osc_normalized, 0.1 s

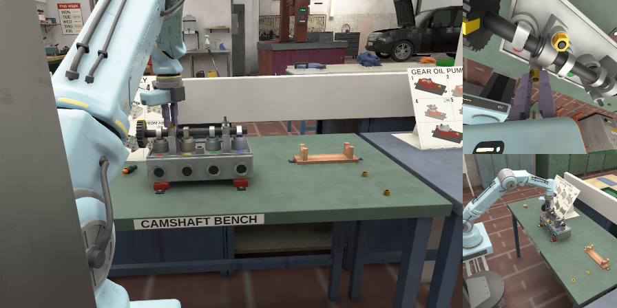R 667 -54 176, -1 0 -100, 67 -74 0, 12. Base. Camera -208 -170 395, 94 -4 -34, -5 -100 -2

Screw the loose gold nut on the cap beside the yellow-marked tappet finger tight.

[-0.002, -0.003, 0.000, -0.001, 0.002, -0.083, 0.81, 0.000, 0.000, 0.000]
